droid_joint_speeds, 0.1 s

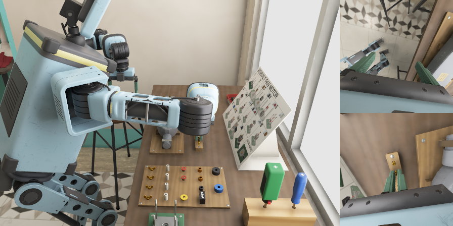R joints 119 54 -102 105 -93 79 -2, 495 -290 28, -1 -1 -100, -81 59 1, 8. L joints 119 33 -85 133 -88 94 -27, 343 99 125, 0 0 -100, 80 -60 0, 110. Torso joints 373. Base. Camera -166 -1051 716, 49 72 -49, 83 -56 0

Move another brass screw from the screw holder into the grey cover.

[0.11, 0.03, 0.08, 0.05, 0.10, 0.15, 0.00, 1.00, 0.00, 0.00, 0.00, 0.00, 0.00, 0.00, 0.00, 0.00, 0.000, 0.000, 0.000, 0.00]
